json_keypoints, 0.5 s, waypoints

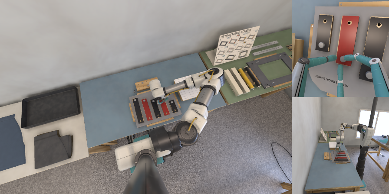R 348 -287 57, -12 -28 -95, 37 88 -31, 22, tips 0 -18 200, 15 9 200, -15 9 200. Base. Camera 29 -26 1138, 34 -11 -93, -30 -95 0
{"arm": {"points": [362.6, -253.1, 171.0, 339.7, -305.3, 63.2, 355.5, -268.3, 50.3], "thumb": [0.0, -17.8, 200.0], "index": [15.1, 8.8, 199.5], "middle": [-14.9, 8.6, 199.8]}, "base": [0.0, 0.0, 0.000]}

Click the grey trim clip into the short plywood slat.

{"arm": {"points": [362.2, -252.6, 161.1, 343.0, -296.1, 50.3, 351.4, -276.4, 43.4], "thumb": [0.0, -6.2, 199.9], "index": [6.6, 4.3, 199.5], "middle": [-5.6, 3.0, 199.8]}, "base": [0.0, -0.1, 0.000]}
